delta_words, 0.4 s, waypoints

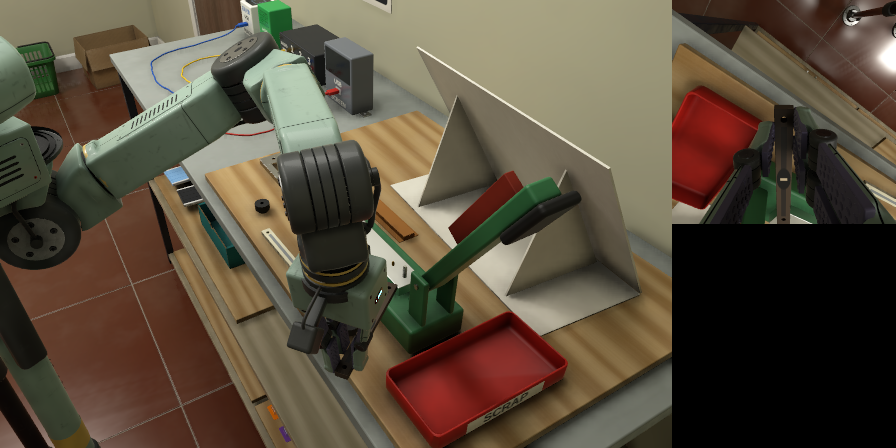R -1 510 428, 6 99 13, -91 1 42, 15. Camera 638, -2 61 79, 100 3 0

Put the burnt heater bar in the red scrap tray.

R right 37 down 22 near 31 cw 17 tipleft 1 close 4
